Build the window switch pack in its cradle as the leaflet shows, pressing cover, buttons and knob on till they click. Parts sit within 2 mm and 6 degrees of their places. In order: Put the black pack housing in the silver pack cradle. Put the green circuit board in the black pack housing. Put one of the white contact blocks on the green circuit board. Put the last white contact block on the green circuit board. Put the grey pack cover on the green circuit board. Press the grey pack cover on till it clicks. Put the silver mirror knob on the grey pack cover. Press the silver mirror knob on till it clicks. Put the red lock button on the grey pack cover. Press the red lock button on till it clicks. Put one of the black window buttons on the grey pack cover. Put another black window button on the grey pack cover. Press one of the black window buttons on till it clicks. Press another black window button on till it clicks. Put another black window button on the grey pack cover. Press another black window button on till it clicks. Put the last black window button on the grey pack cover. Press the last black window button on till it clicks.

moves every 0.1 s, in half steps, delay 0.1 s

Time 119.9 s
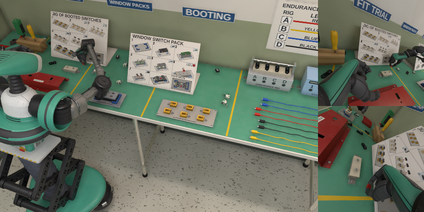C549 R359823631500600501424500565002t515533624i516558626m507544572r490540564l479539557e408791540 L278802622577557471465500406041t515492624i515415626m506457574r490460566l479461560e210816542

R549450420497486501500m500500497r500500497l501501498e565496451
R554464411497484501500m500500497l501501498e566502440
R556474407497484501500m500500497r500500497l500500498
R558480404497484501500
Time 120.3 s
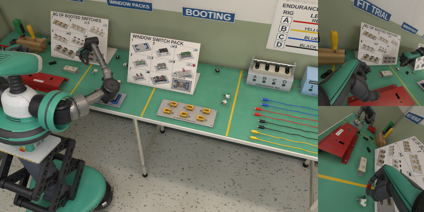C549 R369814614500600501418499558002t515534624i516558626m507544569r491540561l480540555e422791528 L278801622577557471465500406041t515492624i515415626m506457574r490460566l479461560e210816542

R558486404497484501500m500500497r499500497l500500498
R559490405497484501500
R559494405497484501500t502512496m500500497r500501498l500501498
R559498402497484501500
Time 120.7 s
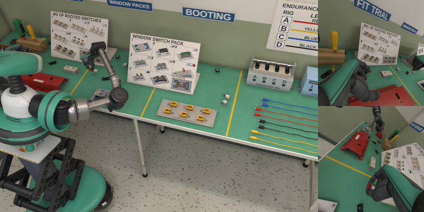C549 R381811595500600501413500549002t515534624i516558626m507544566r490540558l479540552e433792511 L278801622577557471465500406041t515492624i515415626m506457574r490460566l479461560e210816542

R559500402497484501500m500501497l500501499
R559502405497486501500t502511497r499502499e533480404
R559502407497488501500
R554502411497488501500
